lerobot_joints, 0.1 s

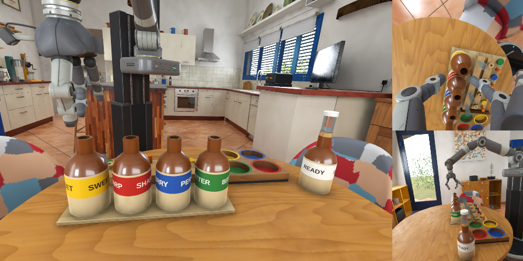R joints 44 58 -14 65 -7 71 137, 484 -541 269, -4 2 -100, -82 57 5, 54, tips 0 -40 176, 30 125 157, 0 38 178, -30 125 157. Torso joints 887. Camera 936 -707 348, -58 77 -26, 79 61 5
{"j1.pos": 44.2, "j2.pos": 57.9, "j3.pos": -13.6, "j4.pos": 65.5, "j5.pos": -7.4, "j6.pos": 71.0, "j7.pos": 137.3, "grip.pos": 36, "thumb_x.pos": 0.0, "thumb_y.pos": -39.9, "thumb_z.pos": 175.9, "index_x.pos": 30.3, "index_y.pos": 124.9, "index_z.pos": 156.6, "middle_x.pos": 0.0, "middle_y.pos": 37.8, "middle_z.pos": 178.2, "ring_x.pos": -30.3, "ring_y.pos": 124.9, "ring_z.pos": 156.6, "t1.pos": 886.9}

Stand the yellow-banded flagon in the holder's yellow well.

{"j1.pos": 45.1, "j2.pos": 57.1, "j3.pos": -11.5, "j4.pos": 69.9, "j5.pos": -7.5, "j6.pos": 66.2, "j7.pos": 139.3, "grip.pos": 30, "thumb_x.pos": 0.0, "thumb_y.pos": -35.0, "thumb_z.pos": 175.9, "index_x.pos": 30.3, "index_y.pos": 125.1, "index_z.pos": 156.9, "middle_x.pos": 0.0, "middle_y.pos": 32.9, "middle_z.pos": 178.2, "ring_x.pos": -30.3, "ring_y.pos": 125.1, "ring_z.pos": 156.9, "t1.pos": 886.3}
